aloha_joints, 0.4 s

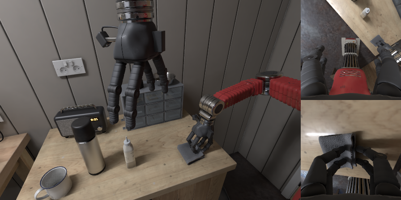R joints 65 74 -74 130 -105 77 10, 384 -299 898, 11 11 -99, -69 -71 -16, 25, tips 18 -21 146, 18 20 146, -18 20 146, -18 -19 146. L joints 141 8 -109 70 -43 98 -33, 472 3 1295, 0 0 -100, 0 -100 0, 126, tips 18 74 147, 18 -74 147, -18 -74 147, -18 74 147. Torso joints 445. Camera 325 230 1445, 44 -76 -48, -88 -47 -5
[2.453, 0.137, -1.903, 1.223, -0.743, 1.703, -0.571, 1.00, 0.018, 0.074, 0.147, 0.018, -0.074, 0.147, -0.018, -0.074, 0.147, -0.018, 0.074, 0.147, 1.136, 1.296, -1.300, 2.273, -1.831, 1.349, 0.176, 0.20, 0.018, -0.021, 0.146, 0.018, 0.020, 0.146, -0.018, 0.020, 0.146, -0.018, -0.019, 0.146, 0.445]

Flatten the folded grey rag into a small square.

[2.453, 0.137, -1.903, 1.224, -0.743, 1.703, -0.571, 1.00, 0.018, 0.074, 0.147, 0.018, -0.074, 0.147, -0.018, -0.074, 0.147, -0.018, 0.074, 0.147, 1.096, 1.378, -1.299, 2.310, -1.852, 1.219, 0.146, 0.23, 0.019, -0.021, 0.146, 0.018, 0.020, 0.145, -0.018, 0.020, 0.145, -0.018, -0.019, 0.145, 0.445]
